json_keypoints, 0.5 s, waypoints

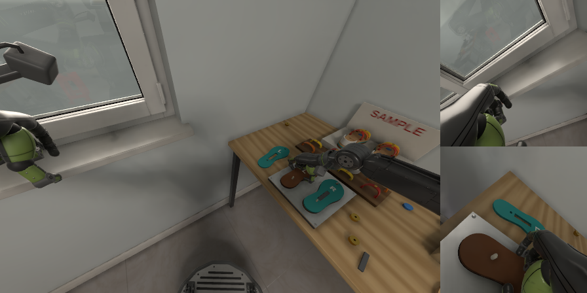R 472 -325 20, -5 -4 -100, 87 48 -6, 32, tips 16 15 110, 16 79 110, 6 44 64, -10 43 56, -22 42 52. L 263 299 332, 0 0 -100, -77 -64 0, 38, tips 15 -10 115, 15 -84 116, 6 -44 74, -10 -40 66, -21 -39 59. Base. Head 1 44. Camera 103 1 541, 72 1 -70, 2 -100 0
{"right": {"points": [477.4, -319.6, 139.9, 449.2, -337.5, 21.8, 494.5, -312.4, 18.5], "thumb": [16.2, 14.7, 109.8], "index": [15.6, 78.8, 110.2], "middle": [6.4, 44.5, 63.5], "ring": [-10.3, 43.0, 56.2], "little": [-21.8, 41.7, 51.6]}, "left": {"points": [263.3, 298.6, 452.3, 240.5, 280.4, 332.4, 285.1, 318.0, 332.3], "thumb": [15.3, -10.4, 114.7], "index": [14.9, -83.6, 115.6], "middle": [6.2, -43.9, 74.5], "ring": [-9.7, -40.4, 65.9], "little": [-21.3, -38.8, 59.4]}, "base": [0.0, 0.0, 0.000], "head": [0.017, 0.771]}

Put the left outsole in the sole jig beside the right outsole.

{"right": {"points": [477.9, -319.2, 137.7, 456.1, -333.3, 19.1, 488.5, -316.0, 16.9], "thumb": [17.2, 31.7, 104.8], "index": [17.6, 62.8, 105.2], "middle": [6.4, 44.5, 64.0], "ring": [-10.4, 43.2, 55.8], "little": [-21.8, 41.7, 50.6]}, "left": {"points": [263.1, 298.7, 452.4, 240.3, 280.3, 332.5, 284.8, 317.8, 332.4], "thumb": [15.3, -11.0, 114.5], "index": [14.6, -83.0, 115.6], "middle": [6.2, -43.9, 74.6], "ring": [-9.7, -40.4, 66.0], "little": [-20.5, -38.2, 58.5]}, "base": [0.0, 0.1, 0.000]}
